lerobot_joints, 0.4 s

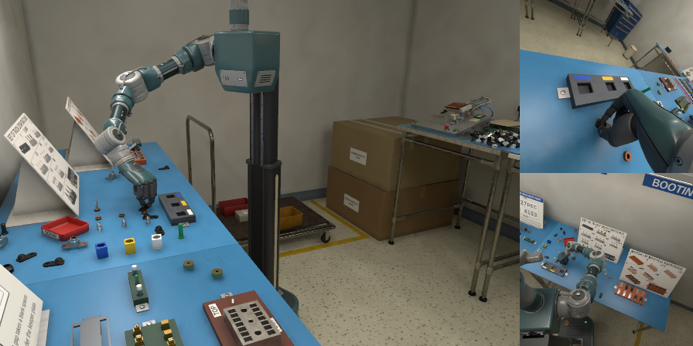R joints 68 18 -100 60 -61 54 96, 533 37 919, 0 0 -100, -32 95 0, 2, tips 15 34 124, 16 57 125, 7 44 72, -10 40 64, -21 39 57. Torso joints 881. Base. Camera 1176 1066 1389, -72 -62 -30, -65 76 1
{"j1.pos": 67.6, "j2.pos": 18.0, "j3.pos": -99.7, "j4.pos": 60.2, "j5.pos": -60.5, "j6.pos": 54.0, "j7.pos": 96.1, "grip.pos": 2, "thumb_x.pos": 15.2, "thumb_y.pos": 33.9, "thumb_z.pos": 123.9, "index_x.pos": 16.3, "index_y.pos": 57.4, "index_z.pos": 124.9, "middle_x.pos": 6.6, "middle_y.pos": 43.7, "middle_z.pos": 71.7, "ring_x.pos": -9.6, "ring_y.pos": 40.0, "ring_z.pos": 63.6, "little_x.pos": -20.8, "little_y.pos": 39.1, "little_z.pos": 57.2, "t1.pos": 881.3, "forward.pos": 0.0, "left.pos": 0.0, "turn_left.pos": 0.0}

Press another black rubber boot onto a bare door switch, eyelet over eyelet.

{"j1.pos": 73.2, "j2.pos": 28.6, "j3.pos": -100.4, "j4.pos": 75.7, "j5.pos": -61.6, "j6.pos": 54.2, "j7.pos": 102.0, "grip.pos": 1, "thumb_x.pos": 16.1, "thumb_y.pos": 44.4, "thumb_z.pos": 120.6, "index_x.pos": 17.8, "index_y.pos": 47.4, "index_z.pos": 121.4, "middle_x.pos": 6.6, "middle_y.pos": 43.8, "middle_z.pos": 66.8, "ring_x.pos": -9.5, "ring_y.pos": 39.9, "ring_z.pos": 58.6, "little_x.pos": -20.2, "little_y.pos": 39.1, "little_z.pos": 54.2, "t1.pos": 881.3, "forward.pos": 0.0, "left.pos": 0.0, "turn_left.pos": 0.0}
